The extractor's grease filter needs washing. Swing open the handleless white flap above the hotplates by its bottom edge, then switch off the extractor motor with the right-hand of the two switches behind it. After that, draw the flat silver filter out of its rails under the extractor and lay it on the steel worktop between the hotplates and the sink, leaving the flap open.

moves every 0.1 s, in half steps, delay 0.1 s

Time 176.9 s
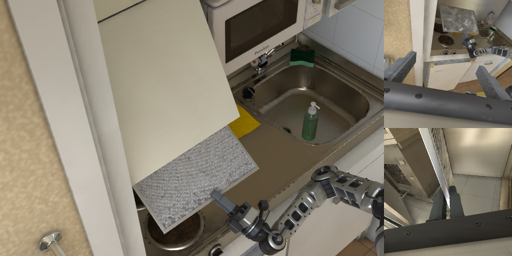C545 R506807493423459549473590533007e599829520 L509750336476534591596497527110e572785285

R570544562484502488500
R572542562486502489500
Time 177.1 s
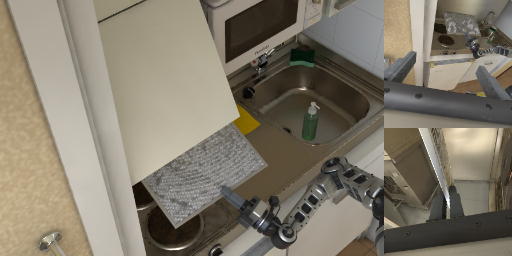C545 R512811498422466552477593528007e603827523 L509750336476534591596497527110e572785285

R574540558490502494500
R578540553492500495500
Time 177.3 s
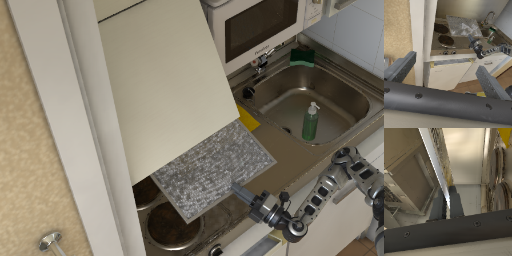C545 R520816505420473554482596522007e612820528 L509750336476534591596497527110e572785285

R579538551493500496500
R579536551494502494500
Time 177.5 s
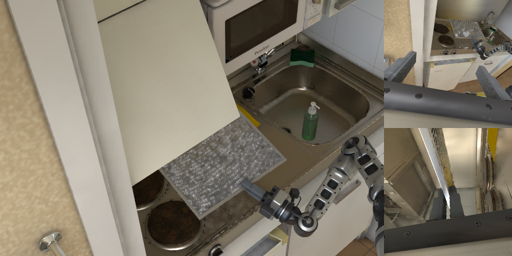C545 R528821510420477555485597518007e619812531 L509750336476534591596497527110e572785285

R580536550493502493500
R582540546492502495500
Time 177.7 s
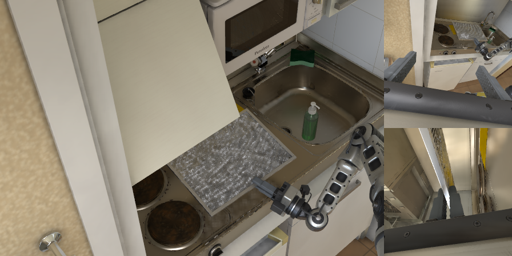C545 R537825516419481556488598516007e623802534 L510750336476534591596497527110e572785285

R583546537492502495500
R580554519490500494500
